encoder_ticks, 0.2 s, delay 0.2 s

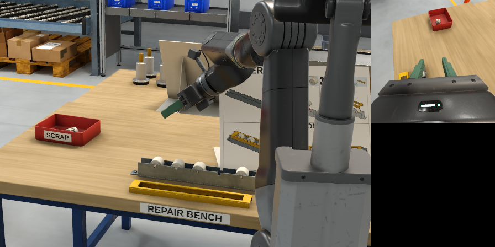R joints -17 21 79 47 51 112, 574 246 1018, 34 70 -63, 90 -44 0, 46. Torso joints 318. Base. Camera -957 193 1520, 94 1 -33, 2 -100 3
1850,2285,2949,2582,2623,3320,46,318,0,0,2048

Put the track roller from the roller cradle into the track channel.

1990,2227,3017,2629,2756,3177,46,318,0,0,2048
